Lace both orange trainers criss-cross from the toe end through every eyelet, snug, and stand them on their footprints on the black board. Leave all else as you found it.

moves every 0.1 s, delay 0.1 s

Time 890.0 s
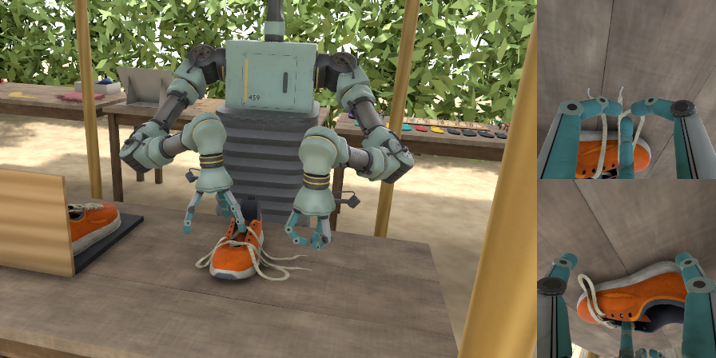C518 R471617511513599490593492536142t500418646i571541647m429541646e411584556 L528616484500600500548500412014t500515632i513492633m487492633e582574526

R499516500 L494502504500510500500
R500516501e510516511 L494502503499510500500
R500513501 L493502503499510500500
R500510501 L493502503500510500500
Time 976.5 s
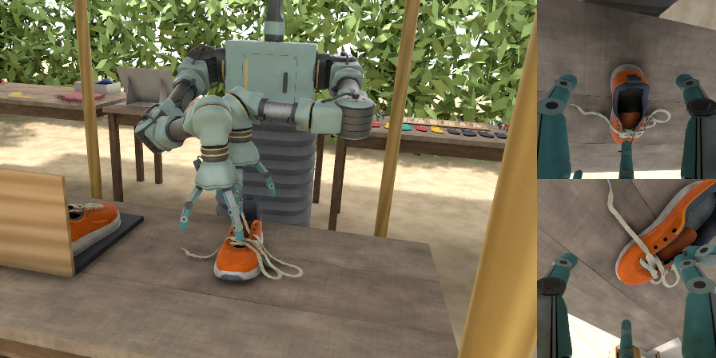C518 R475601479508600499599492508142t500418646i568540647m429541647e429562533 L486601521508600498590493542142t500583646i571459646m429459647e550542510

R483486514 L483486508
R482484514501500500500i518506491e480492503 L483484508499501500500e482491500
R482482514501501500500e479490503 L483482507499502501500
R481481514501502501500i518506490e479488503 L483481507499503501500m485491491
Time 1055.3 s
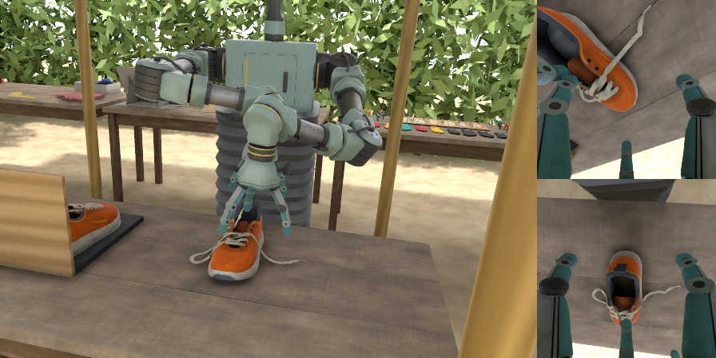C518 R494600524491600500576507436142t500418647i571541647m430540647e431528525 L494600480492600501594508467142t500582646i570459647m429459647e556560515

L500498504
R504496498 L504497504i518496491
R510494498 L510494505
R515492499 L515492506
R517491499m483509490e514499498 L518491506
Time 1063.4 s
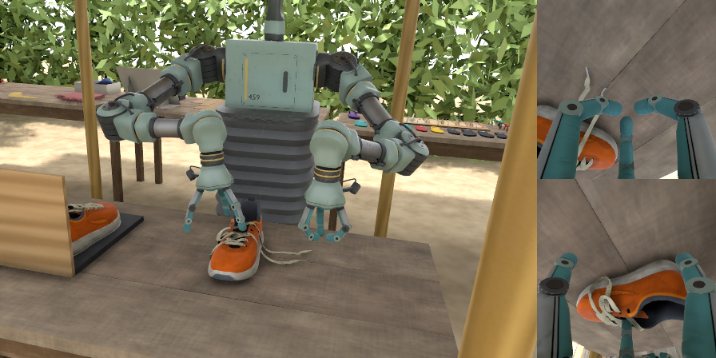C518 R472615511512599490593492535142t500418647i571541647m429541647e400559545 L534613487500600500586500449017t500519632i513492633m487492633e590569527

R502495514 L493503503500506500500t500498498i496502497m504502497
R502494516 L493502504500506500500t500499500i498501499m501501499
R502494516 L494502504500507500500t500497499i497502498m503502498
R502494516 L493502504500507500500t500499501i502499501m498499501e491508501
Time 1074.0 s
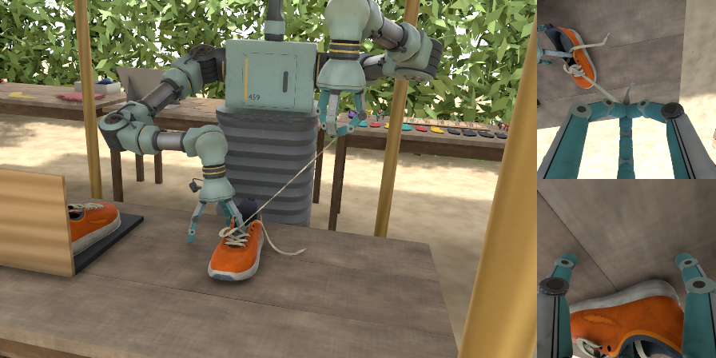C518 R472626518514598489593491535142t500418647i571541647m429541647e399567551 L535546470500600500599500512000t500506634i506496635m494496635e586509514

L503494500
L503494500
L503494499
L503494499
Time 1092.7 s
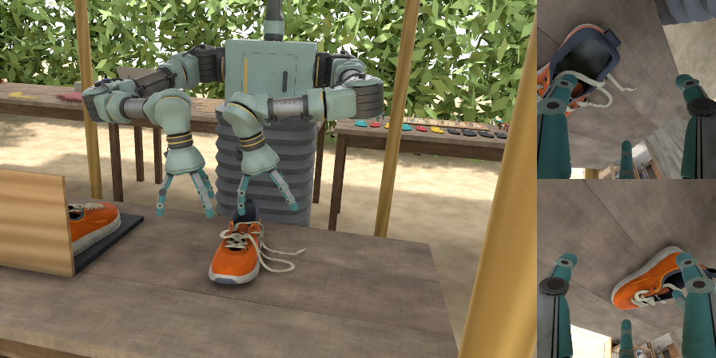C518 R458601499520598496598481510142t500418647i571541647m429541647e391548548 L504599511533594507540479589142t500582646i571459647m429459647e555532508

R541498447501504494500 L471499522507543504500
R547498451501503494500 L470500521506543503500
R548501456501503495500 L471502520505541502500
R537508471 L480509513503529502500e481524506
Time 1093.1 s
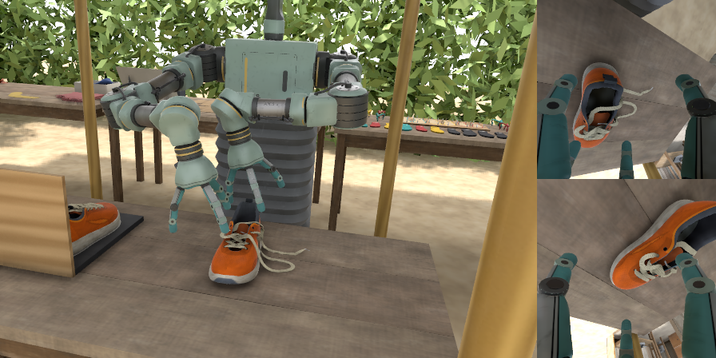C518 R470601480526596497596474506142t500418647i571541647m429541647e407549537 L494599518530595498579476556142t500582646i571459647m429459647e547537509

R522517488499501498500 L491518507502515501500
R510524501 L499525502
R506525505 L502526500500501500500
R504520504 L502521500
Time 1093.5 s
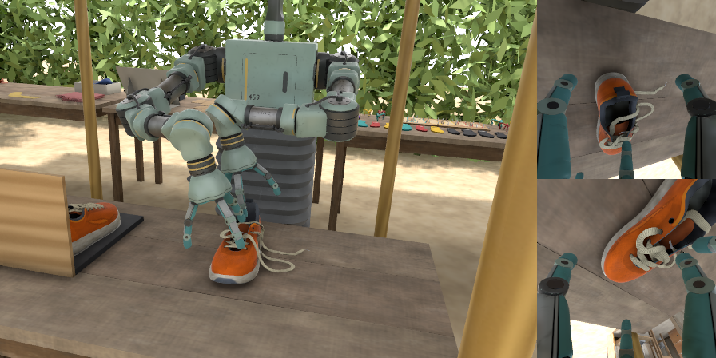C518 R477607475529596497596471504142t500418647i571541647m429541647e418552533 L490605520529596495589475539142t500582646i571459647m429459647e542545511

R503515503 L502515500
R502510502 L502510500
R502509502 L502509501
R502508501 L502509501e502514504
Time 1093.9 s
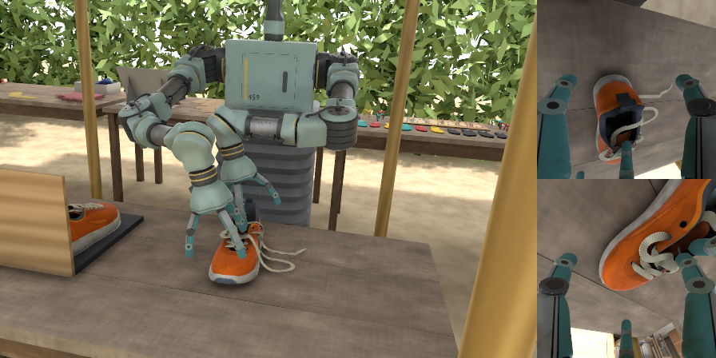C518 R478613476529596497596471505142t500418647i571541647m429541647e419556534 L491611520529596494589475539142t500582646i571459647m429459647e543550513

R502508501 L502508501e502514504
R501507499 L502508501
R501507498 L502507501
R502506498 L502506500
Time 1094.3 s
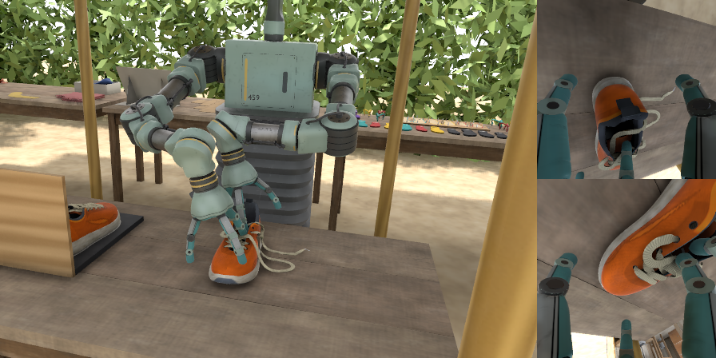C518 R478616475529596497596471505142t500418647i571541647m429541647e420558535 L491614520529596495589475539142t500582646i571459647m429459647e543554514

R502506499 L503506500
R503505500 L503506501
R503505501 L503506501m501500500
R502503501
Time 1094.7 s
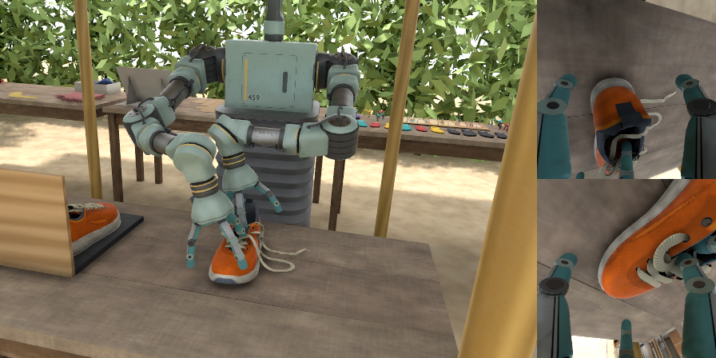C518 R479619475529596497596471505142t500418647i571541647m429541647e421559535 L492617520529596494589475539142t500582646i571459647m429459647e544557514

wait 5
R501498502
hold
Lm500501500
hold
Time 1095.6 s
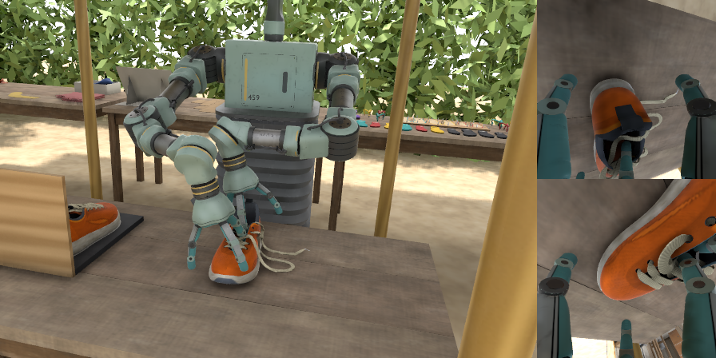C518 R479620475529596497596471505142t500418647i571541647m429541647e422560535 L492618520529596494589475539142t500582646i571459647m429459646e544557515

R500498501
hold
Lm500501501
R501497502 L500498500
R501496503 L500496499
R501495503 L500495498
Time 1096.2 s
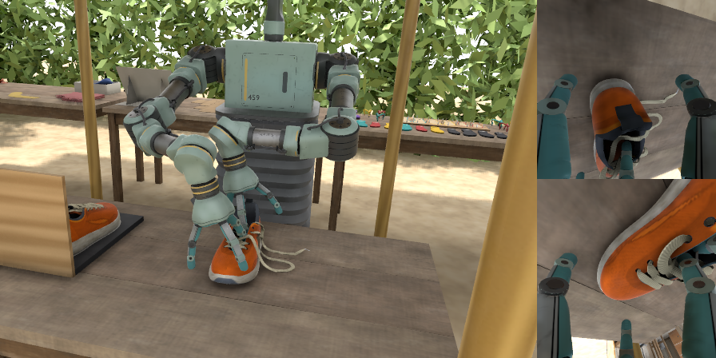C518 R479619475529596497596471505142t500418647i571541647m429541647e422560535 L492618520529596494589475539142t500582646i571459647m429459647e544557515

R500494503 L500495497
R500494503 L500495497
R500494503 L500495497
R501496505 L500496497m500499499
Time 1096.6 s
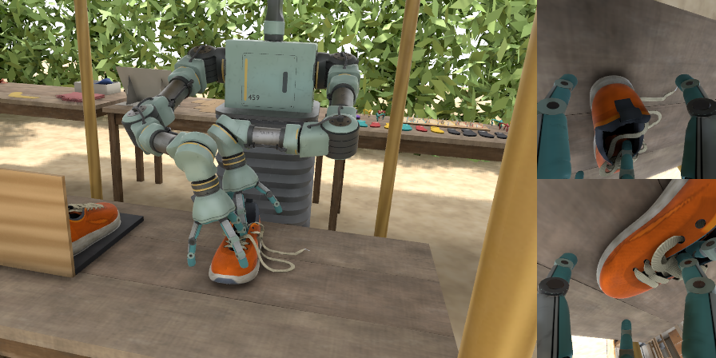C518 R479618475529596496596471505142t500418647i571541647m429541647e421559535 L492616518529596494589475539142t500582646i571459647m429460647e544556514

R501497506 L500498496
Lm499498499
hold
R501497502500500501500i504501498 L500497500500500501500m496496498
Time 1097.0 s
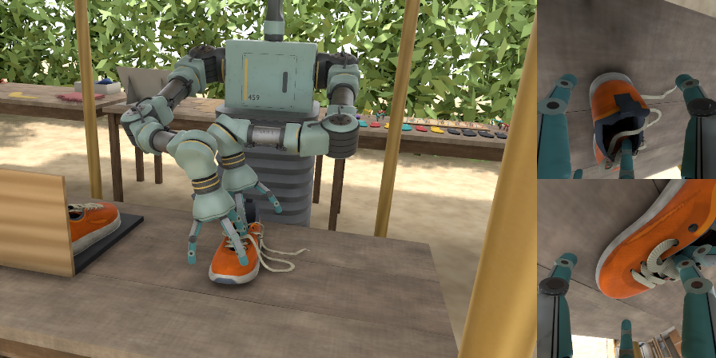C518 R479617476529596496596471504142t500418647i568540648m429541647e420559535 L492616517529596495589475539142t500582646i571459647m432461648e544556514

R500495502500500502500 L500495501500500502500
R499493502500500504500i506502498 L500494501500500504500m495495497
R499494503501500505500i506502497 L499494501500500504500m494495497
R499494503501499505500i506502497 L498495501500500505500m494495497
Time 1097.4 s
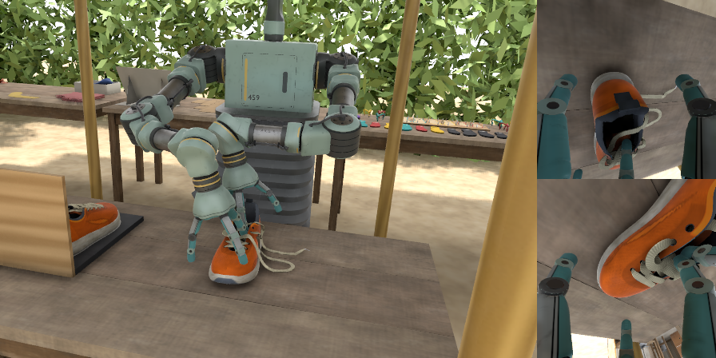C518 R479616477526596496596474504142t500418647i568540648m429541647e420558535 L491615517527596495589477539142t500582646i571459647m432461648e545555514

R498495503501499505500i507502497 L498495502500500505500m493495497
R498495503500500505500i508503497 L498496502500500505500e507509503
R498495503500500505500i509503496 L498495501500500505500m493495496e507511504
R498494504500500506500i509503496 L498495500501500506500m492495496e508511504
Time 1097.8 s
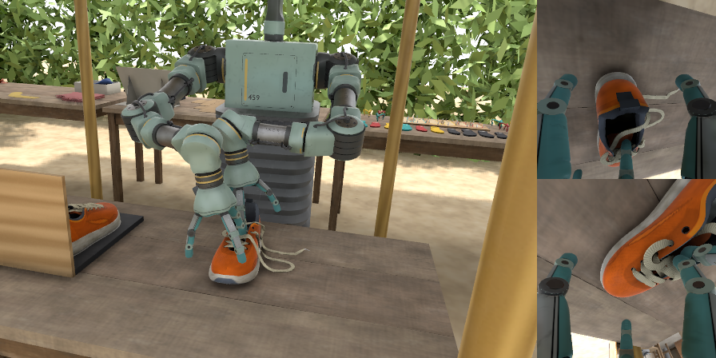C518 R478615477521598497598479504142t500418647i568540648m429541647e421556533 L490614518521598496590482539142t500582646i571459647m431460648e547557514

R498493503501499507500i510503496 L498494500501500507500
R498492503501499507500i510503496 L498493500500500508500m491494496
R498491503501499507500i511503495 L498492500500500507500
R499489504501500505500 L498490500500501506500m491494495
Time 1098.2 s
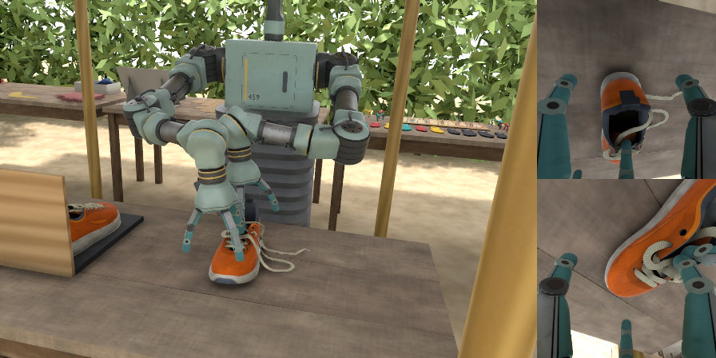C518 R477613477513599498599487504142t500418647i568540648m429541647e422553532 L489612518514599497591489539142t500582646i571459647m431460648e550559515

R499487504501500504500i512504495 L498488501
R500485504 L499486501m490494494
R500484504500499502500i512505494 L499484501500500502500m490494494
R499482505i512504494 L498482501m489493494
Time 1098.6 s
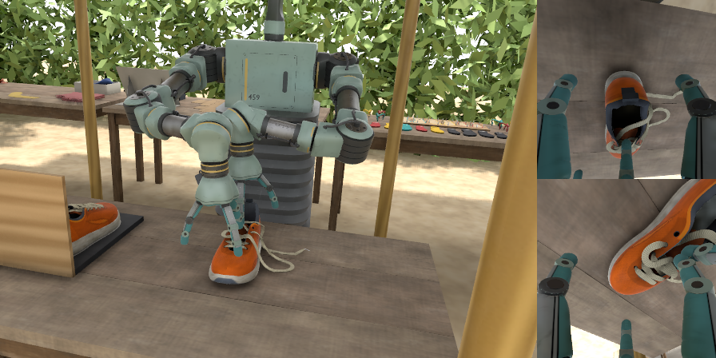C518 R476609478509600499600491503142t500418647i569540648m429541647e423549530 L489609519510600497592492538142t500582646i571459647m431460647e552559515

R497480505 L496480501
R495479506i513505494 L495478502m489493494
R496479506i514505493 L494478501e492484495
R497485505 L496484501m488493494
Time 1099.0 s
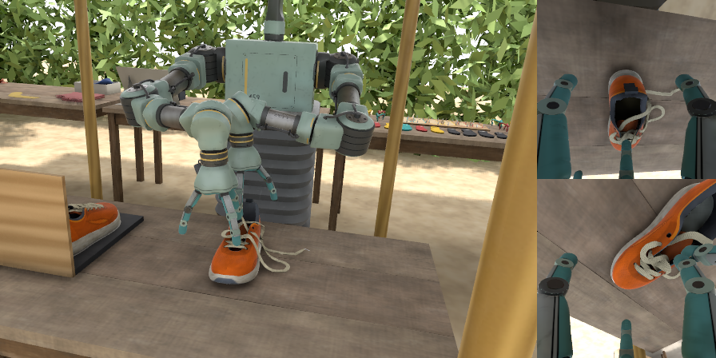C518 R475603478508600498600492503142t500418647i569540648m429541647e421545530 L487603520508600498592493538142t500582646i571459647m431460647e552554513

R499491504
Lm488492493
Ri515505492
hold
Ri515506492 Lm488492493
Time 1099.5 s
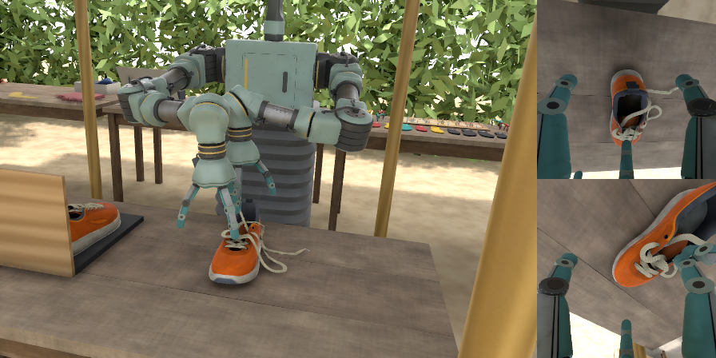C518 R474600479508600498600492503142t500418647i569540647m429541647e420543530 L487600520508600498592493538142t500582646i571459647m430460647e550551512

R498497504i516506492 L497496498
R493495503 L491494498
R488493503 L486492498m487492493
R485492503 L483491498
R482491504i516506492 L481490499
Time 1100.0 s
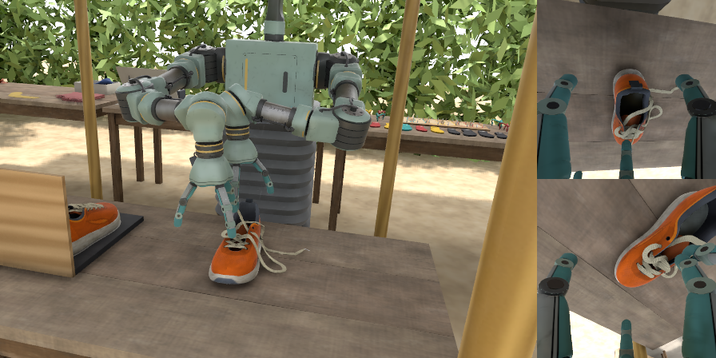C518 R472599478508600498600492503142t500418647i570541647m429541647e418542530 L484599520508600498592493538142t500582646i571459647m430460647e548549512

R479489506501500500500 L479489500m487491492
R477488508501500501500i516506491 L476488502499501501500e477495502
R475486509 L475487503499501502500m486490492e476497503
R474486509501500501500 L474487503e476497504
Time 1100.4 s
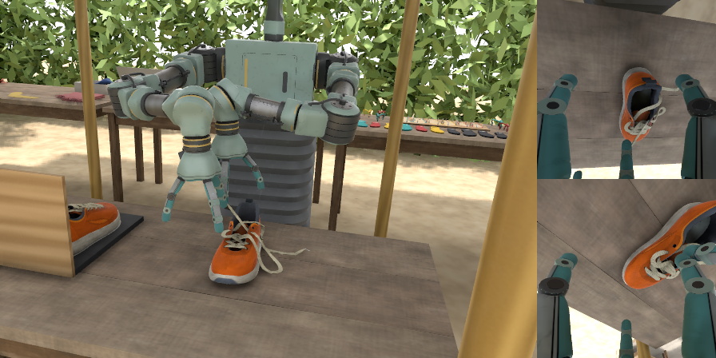C518 R464596479507600499600493503142t500418647i570541647m429541647e413540532 L478596521508600498592493538142t500582646i571459647m430460647e541546512

R474486509501500501500i517506491 L475486503499501502500m486490491e477496504
R472486509501501502500 L473486503499501502500
R468486510501501502500 L469486504500502502500
R465486511501501502500i518506491 L466486504500502503500
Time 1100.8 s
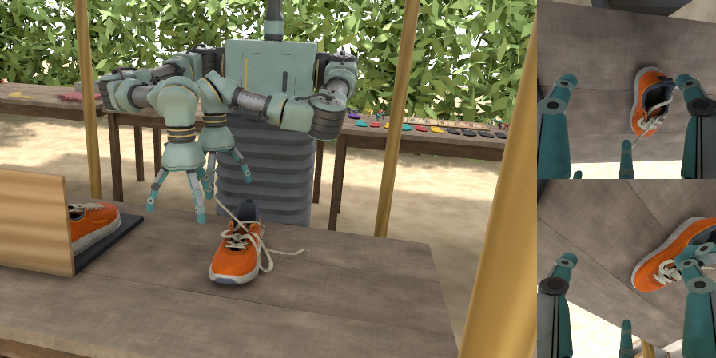C518 R455592481506600499600494502142t500418647i570541647m429541647e406537535 L469592523506600498593495537142t500582646i571459647m430460647e533544513

R462486511501501502500i518507490 L464485504500502503500
R462485512501501502500 L463485505499502503500m485490491e467496511
R462485511501501502500 L463485505499502503500e466498513
R466494511501501502500i518507490 L467494504499502503500
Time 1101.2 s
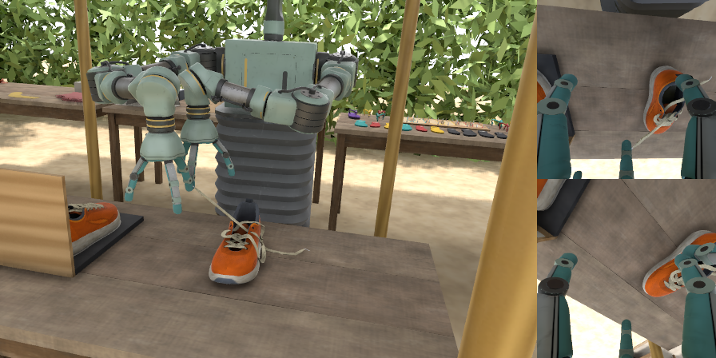C518 R442588484503600499600497499142t500418647i570541647m429541647e397533540 L457588525504600499594497535142t500582646i571459647m430460647e523541516

R474510509501501502500 L475510502
R481525508i519507490 L482525501499502502500m485489490
R485534507501500502500 L486533500
R489538506501500501500 L489538499500501502500m484488490
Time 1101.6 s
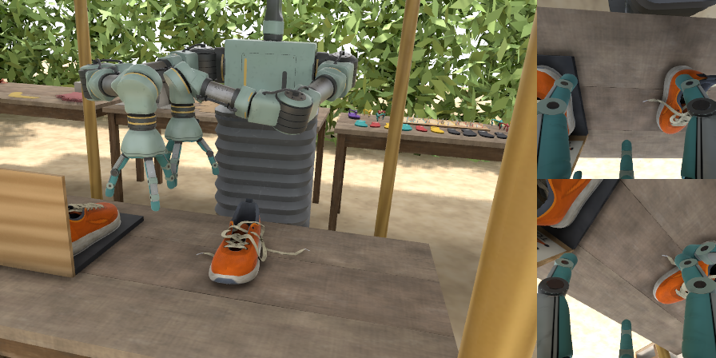C518 R431589486501600499600499497142t500418647i570541647m429541647e391534545 L447590527501600499594499533142t500582646i571459647m430460647e515545521

R493541505i518507489 L493541499e494541518
R497545505 L497544499m483488490
R500546505 L499546498
R501547505 L500546498m484489490
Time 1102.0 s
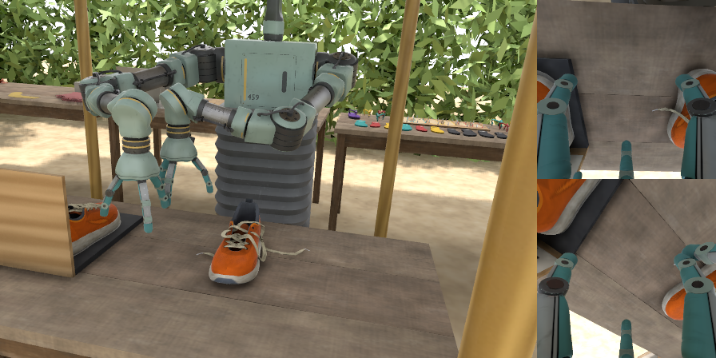C518 R428603487500600500600500496142t500418647i570540647m429541647e390542547 L443604528500600500595500532142t500582646i571459647m429459647e513557526

R502548504501499500500 L500547497
R502547504i520509488 L501545497
R502544504i521509488 L501543497
R502534501 L502533501
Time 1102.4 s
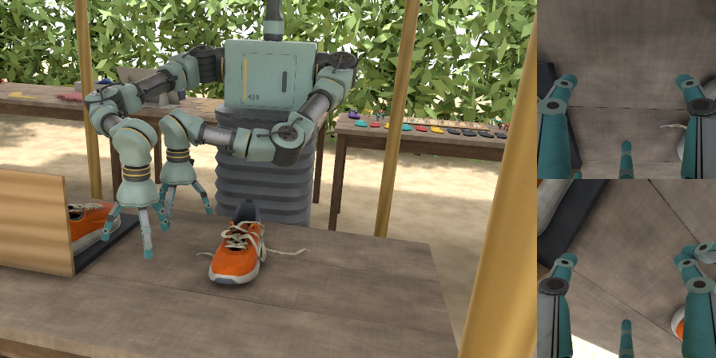C518 R427619487499600500600501496142t500418647i569540647m429541647e393552548 L443620528500600500595500532142t500582646i571459647m428459647e513568532

R501521494 L503520507m485490490
R500507488i521509488 L505507513m486490490e503512507
R499499484 L505499518499501500500m488491491
R499493485i512507492 L505493517m492493494
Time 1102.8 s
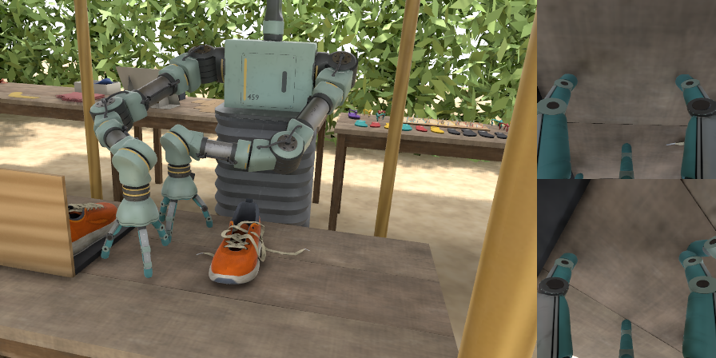C518 R427628485500600500600500497142t500418647i578543644m429541647e396557547 L443629530500600499595500532142t500582646i571459647m423456644e514574535

R499487490i504503496 L503487513m497497497
R499476494i489496507 L502477507m508506505
R500464498i484493510 L501464504m512509508
R500463500i485493509 L501463502m511508507
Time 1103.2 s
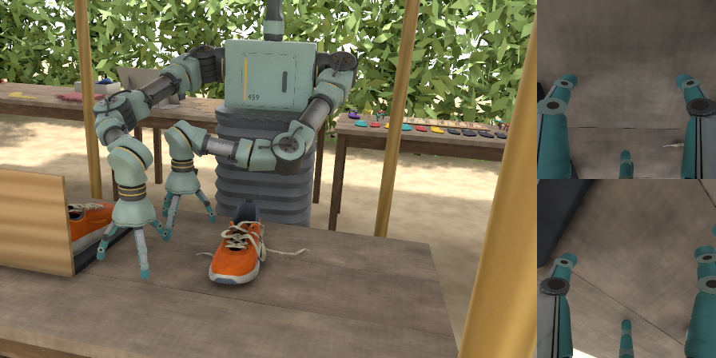C518 R426625481500600501600500497142t500418647i586548638m429541647e399555545 L444625534500600498595501531142t500582646i571459647m418451639e514574535

R501474501 L501474501
hold
L501496501
Ri499500500
